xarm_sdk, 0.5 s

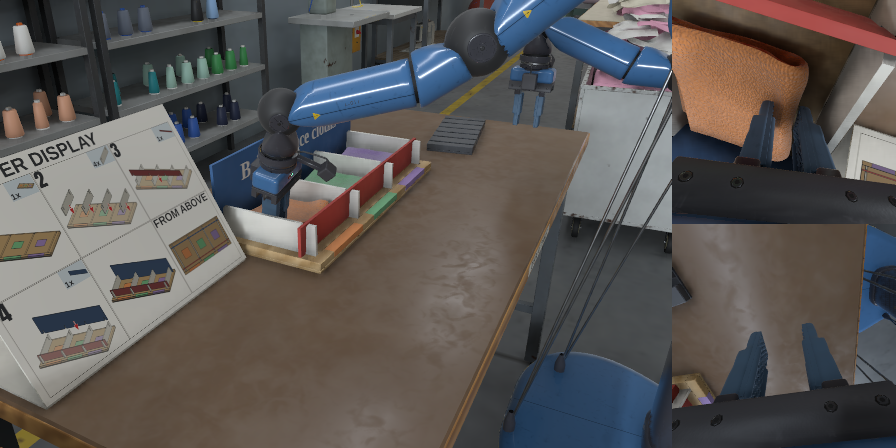R 329 -209 117, 0 7 -100, -100 0 0, 36. L 652 402 52, 21 -17 -96, -4 98 -18, 22. Base. Camera 94 1237 527, 41 -80 -44, -89 -46 -1
right.set_servo_cartesian([329.4, -209.2, 117.2, 179.9, 3.8, -90.0])
right.set_gripper_position(326)
left.set_servo_cartesian([652.4, 402.3, 52.0, -169.5, 11.8, -175.5])
left.set_gripper_position(200)
base.move(0.0, 0.0, 0.0)

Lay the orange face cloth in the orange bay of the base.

right.set_servo_cartesian([329.4, -209.0, 117.3, 179.9, 3.8, -90.0])
left.set_servo_cartesian([616.5, 405.8, 126.2, -174.6, 12.0, -176.5])
left.set_gripper_position(327)
